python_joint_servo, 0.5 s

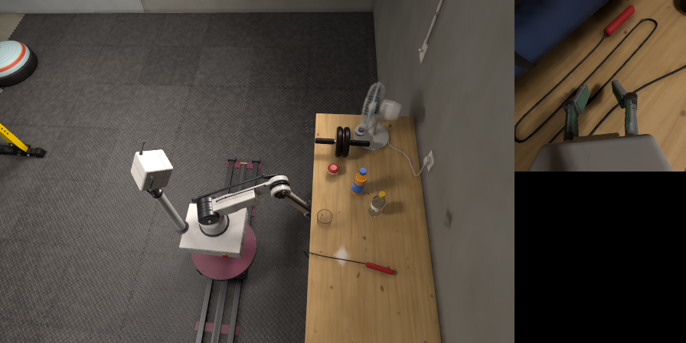R joints 73 74 153 -44 67 68, 113 -825 52, -50 -56 -66, -75 66 0, 46. Torso joints 20. Base. Camera -775 -568 2349, 50 14 -86, 13 -99 -9
arm.servo_j([1.278, 1.297, 2.679, -0.768, 1.164, 1.180])
arm.gripper.move(0.046)
torso.move(0.020)
base.move(0.000, 0.000, 0.000)

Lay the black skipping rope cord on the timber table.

arm.servo_j([1.312, 1.374, 2.660, -0.757, 1.140, 1.153])
